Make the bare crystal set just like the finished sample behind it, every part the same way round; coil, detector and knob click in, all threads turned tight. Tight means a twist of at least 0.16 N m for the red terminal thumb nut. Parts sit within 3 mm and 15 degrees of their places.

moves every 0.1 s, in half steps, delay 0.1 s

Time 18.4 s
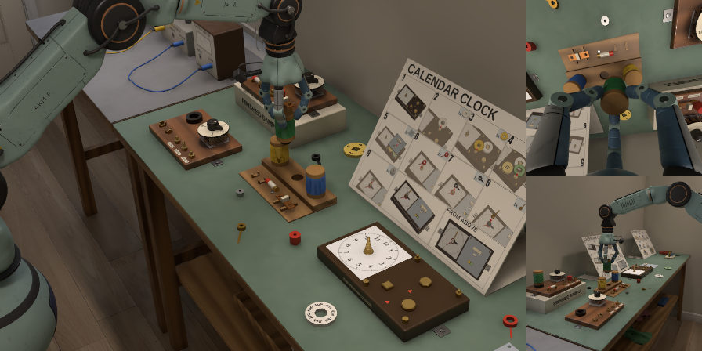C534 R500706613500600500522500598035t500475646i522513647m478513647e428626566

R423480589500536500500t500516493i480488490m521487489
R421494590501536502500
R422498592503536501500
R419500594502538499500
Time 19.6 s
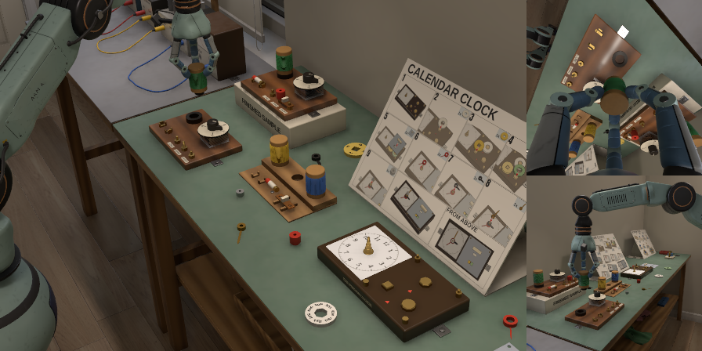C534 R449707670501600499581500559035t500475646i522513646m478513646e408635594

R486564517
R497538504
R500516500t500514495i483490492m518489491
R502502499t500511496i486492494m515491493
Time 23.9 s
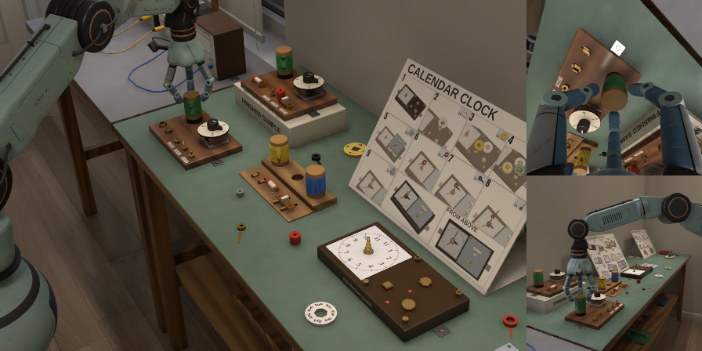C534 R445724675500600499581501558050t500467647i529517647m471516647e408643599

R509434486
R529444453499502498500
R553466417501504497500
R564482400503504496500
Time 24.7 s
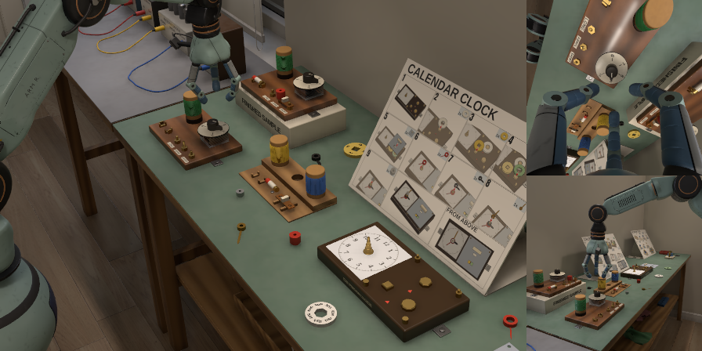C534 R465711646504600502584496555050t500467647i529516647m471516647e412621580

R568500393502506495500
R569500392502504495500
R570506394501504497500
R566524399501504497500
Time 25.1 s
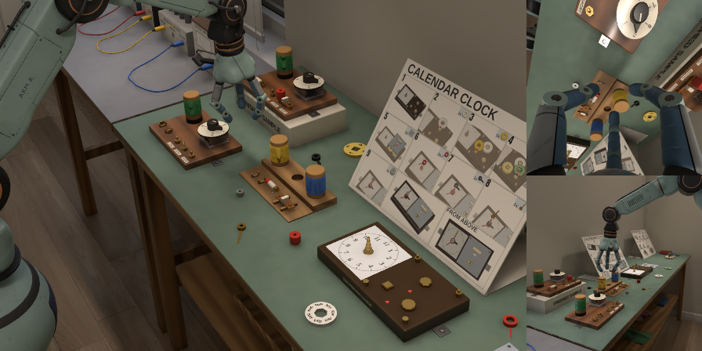C534 R480711623507600504585492552050t500467647i529516647m471516647e415614567

R561544406503504496500
R547570427
R531590452499502498500
R517584477
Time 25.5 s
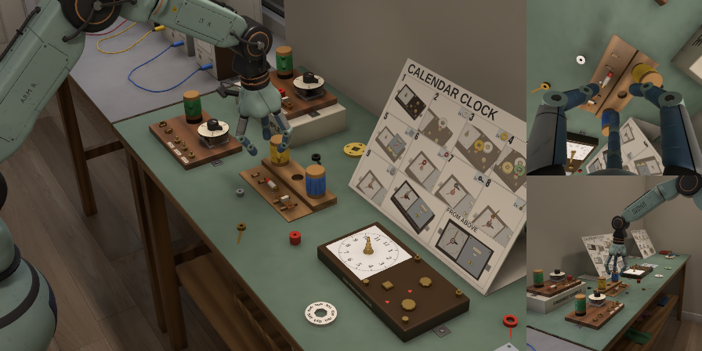C534 R492723605508599506586490549050t500467647i529516647m471516647e422616560

R505560493
R501532497
R500510500
hold
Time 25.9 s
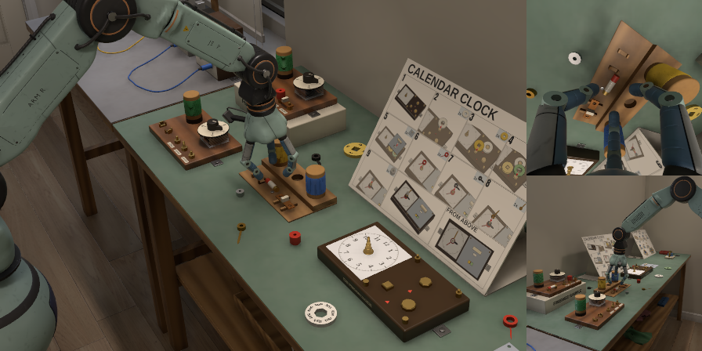C534 R494734602509599505587490549050t500467647i529516647m471516647e427621562

hold
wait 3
R499506498t500512500i490494500m510494500
R496512497501502497500t500504499i495497499m506497499
R497516499503504496500t500504500i497498500m504498500
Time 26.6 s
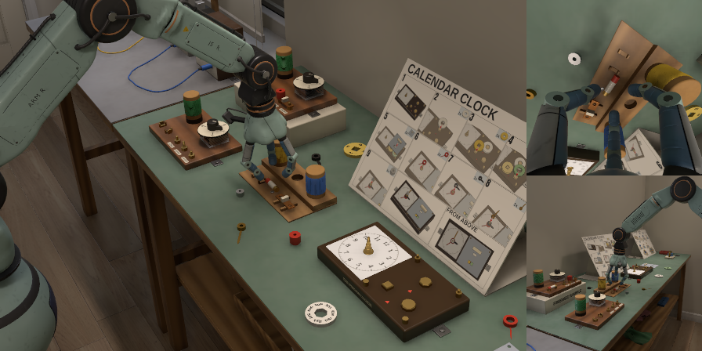C534 R494735602509599505587489549040t500472647i525514647m475514647e427621562

R500518500503504496500t500505500i496497500m505497500
R502520499503504496500t500504500i497498500m504498500
R503522501t500505500i496498500
R501520502t500504499i494497498m506497498
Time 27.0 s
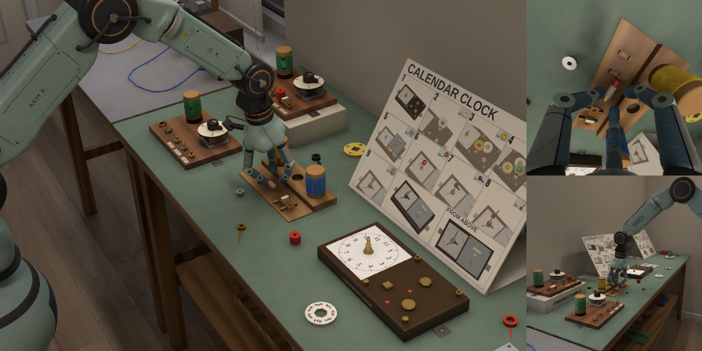C534 R494739602512599507588486546030t500477647i521512647m480511647e427622562

R501516502t500510496i487493494m513493494
R503512501t500503499i496498499m504498499
R503510501t500498501i503502502m497502502
hold
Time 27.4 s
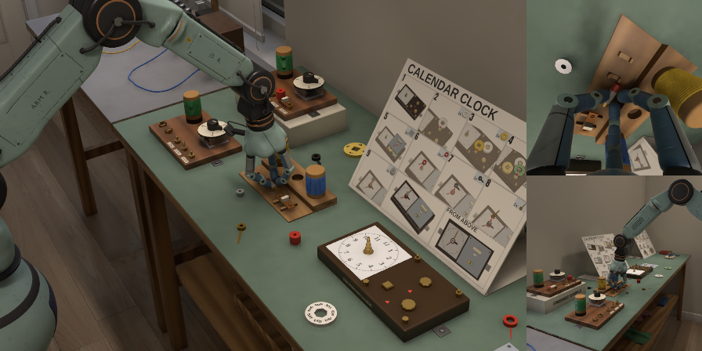C534 R494742603512599507588486546014t500483644i513507644m488507644e429624563

Rt500496502
hold
hold
Rt500497501
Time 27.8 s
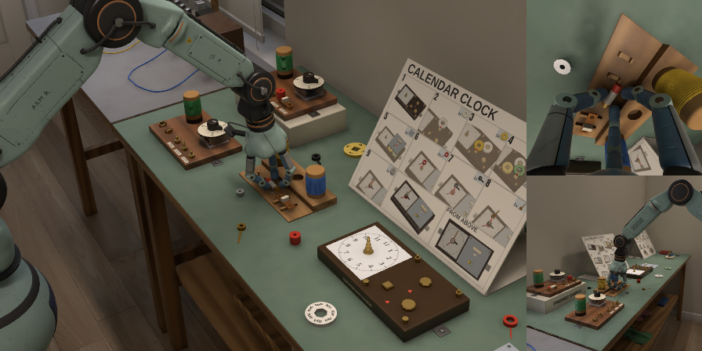C534 R494742603512599507588486546024t500480646i518510646m482510647e429624563

Rt500503501i496498500m505497500
Rt500504501
hold
Rt500505500i496498500m505497500
Rt500501500i496498500m505497500
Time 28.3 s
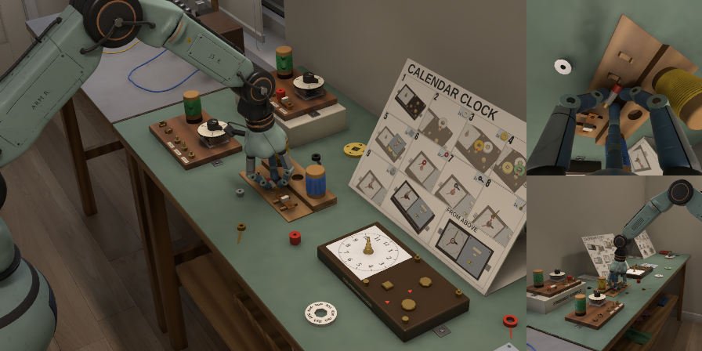C534 R494742603512599507588486546017t500483647i515508646m486508647e429624563

Ri496497500m505496499
Ri495497500m506496499
Ri495497500m506495499
Ri495497500m506496499
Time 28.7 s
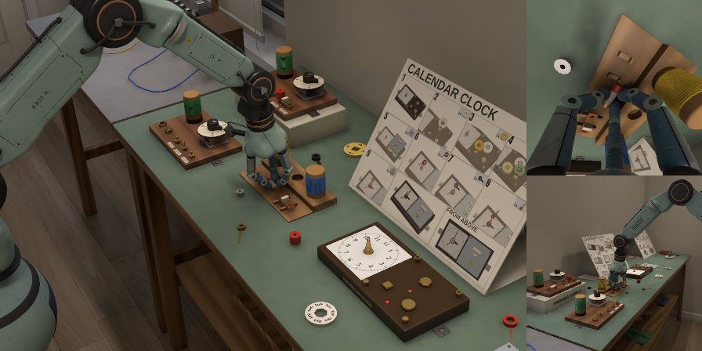C534 R494742603512599507588486546012t500484647i511507647m490507648e429624563

Ri494496499m506495498
Rt500502499i497497498m504497498
Rt500506498i494495496m507494496
Rt500507497i493495495m509494494
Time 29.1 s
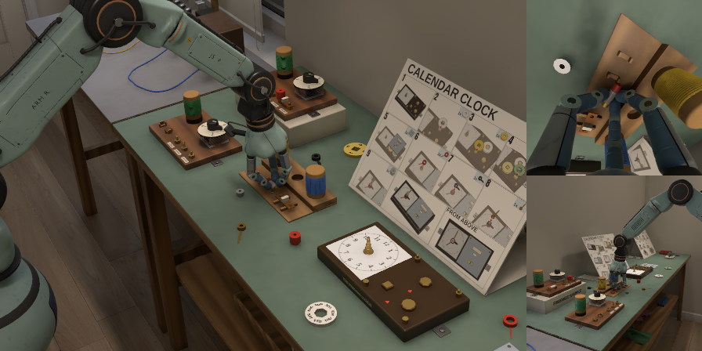C534 R494742603512599507588486546008t500483647i508506648m492506648e429624563

hold
Rt500507497m508494495
hold
hold
R498486501
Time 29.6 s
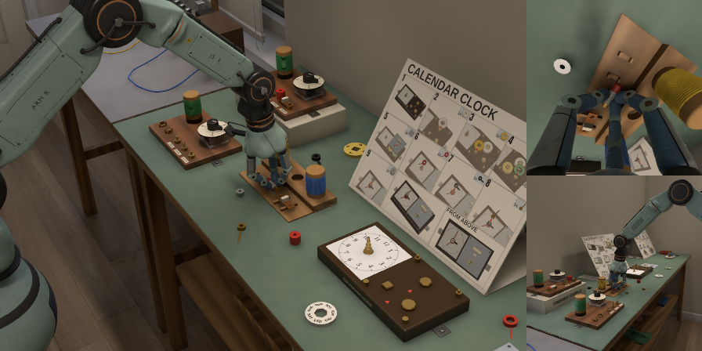C534 R494742603512599507588486546006t500484647i507505647m494505647e429624563

R495464503
R485438515
R470424530
R450434550
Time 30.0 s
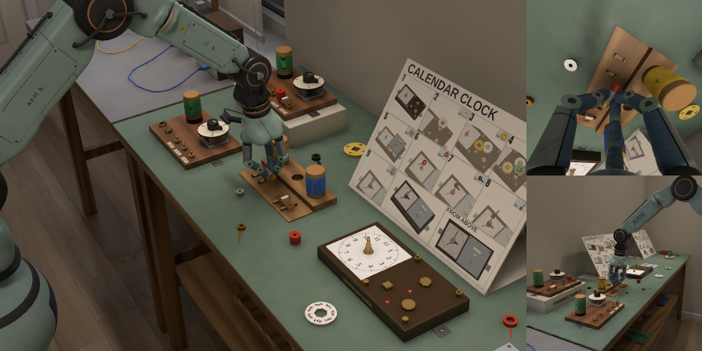C534 R492733605513599507588486546005t500484647i507505646m494505647e426620562

R432452568498498501500
R424470577
R419484582
R417492583
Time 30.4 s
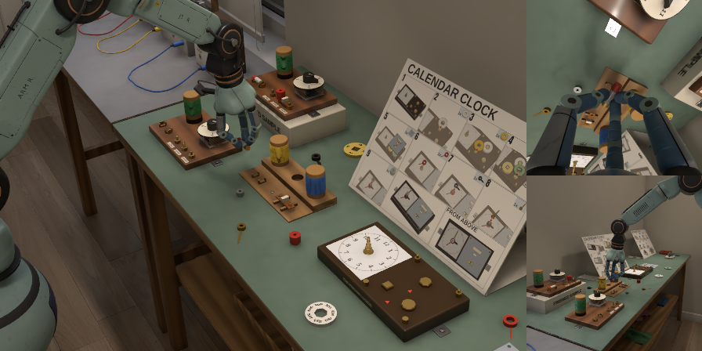C534 R477723619512599506587486547005t500484647i507505646m494505647e416613565

R418498585
R419500582503498501500
R419500582
R419500582500498500500
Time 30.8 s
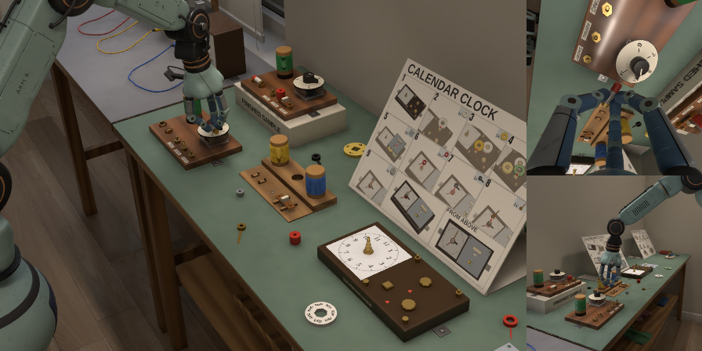C534 R459723637512599507587486548005t500484647i507505646m494505647e409613572

R417502583
R419508582
R421514581
R427526576
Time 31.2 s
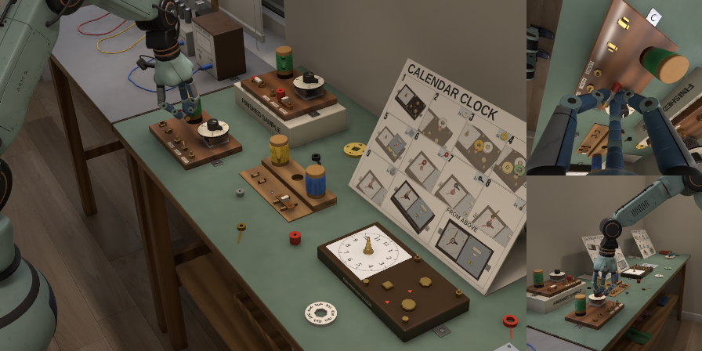C534 R441724655513599506587486548005t500484647i507505646m494505647e403616581

R438538563
R460542540503498501500
R483538518
R496524505
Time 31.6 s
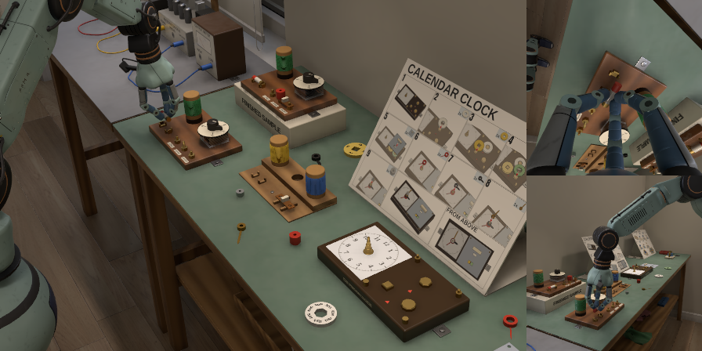C534 R429732666512599507586486549005t500484647i507505646m494505647e399623591

hold
hold
hold
hold
hold
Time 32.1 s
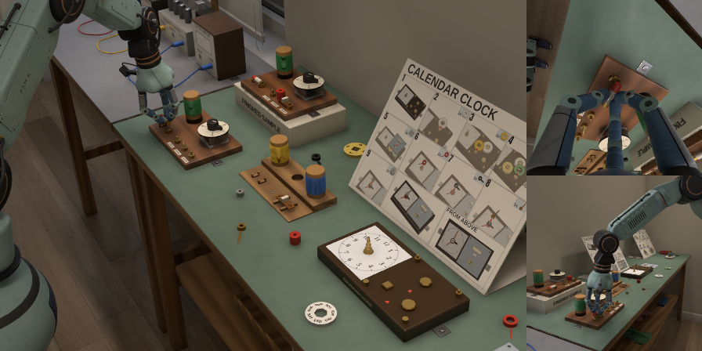C534 R429734666512599507586486549005t500484647i507505646m494505647e399624592

hold
R500502500
R499504498500502500500
R499506498
R499506498
R499512498
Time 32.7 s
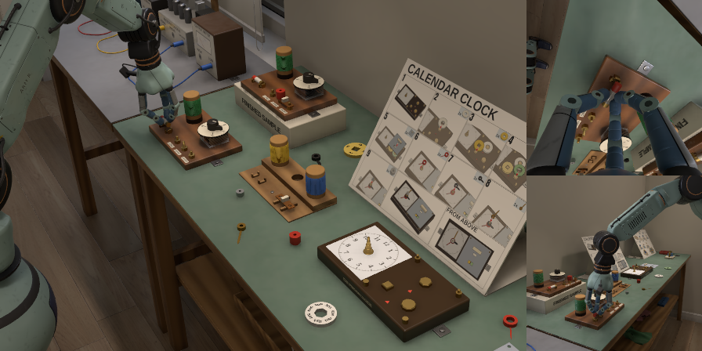C534 R429735666512599507587486548005t500484647i507505646m494505647e399624592

R500516500
R500518500
R500520500
R500518500
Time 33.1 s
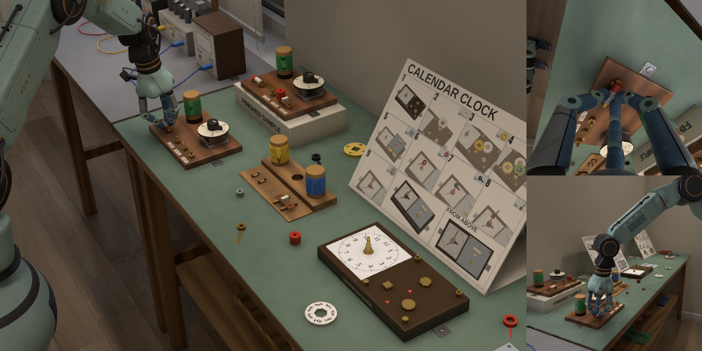C534 R429737666512599507587486548005t500484647i507505646m494505647e399626593

hold
R500502500
R500494500
hold
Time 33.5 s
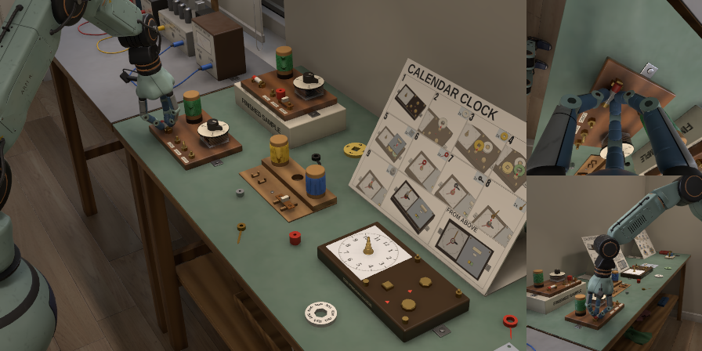C534 R429738666512599507587486548005t500484647i507505646m494505647e399626593

R500496500
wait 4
Rt500503499i497498498m503497498
Rt500499500i499500500m501500500
Rt500498500i502501500m498501500
Rt500496500i504502500m496502500
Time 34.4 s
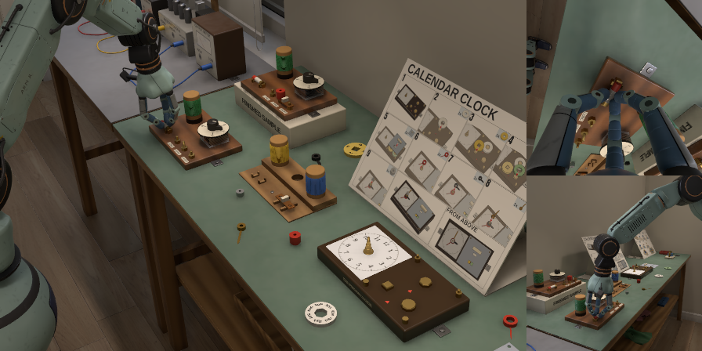C534 R429737666512599507587486548006t500483647i507505646m494505647e399626593

Rt500491500i510506500m488507500
Rt500494500m489506500
Rt500499500i508504501
Ri504502500
